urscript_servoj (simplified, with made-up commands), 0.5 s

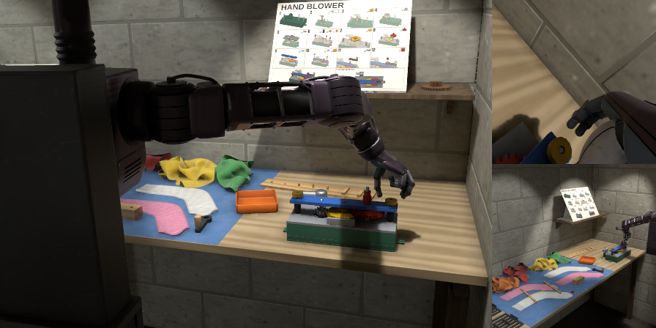R joints 92 65 -117 69 60 -68 101, 494 -549 131, 0 0 -100, 12 -99 0, 43, tips 13 12 104, 20 67 105, 5 67 105, -8 34 55, -18 33 49. Torso joints 706. Base. Camera -730 -497 579, 93 24 -29, 24 -97 -4
servoj([1.6015, 1.1290, -2.0445, 1.1981, 1.0498, -1.1909, 1.7593])
rq_move(119)
set_thumb([0.013, 0.012, 0.104])
set_index([0.020, 0.067, 0.105])
set_middle([0.005, 0.067, 0.105])
set_ring([-0.008, 0.034, 0.055])
set_little([-0.018, 0.033, 0.049])
set_torso([0.706])
set_base([0.000, 0.000, 0.0000])

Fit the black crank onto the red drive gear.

servoj([1.8282, 1.0556, -2.1750, 1.4106, 1.1336, -1.4196, 1.9587])
rq_move(117)
set_thumb([0.013, 0.011, 0.104])
set_little([-0.017, 0.032, 0.051])
set_base([0.000, 0.000, -0.0001])
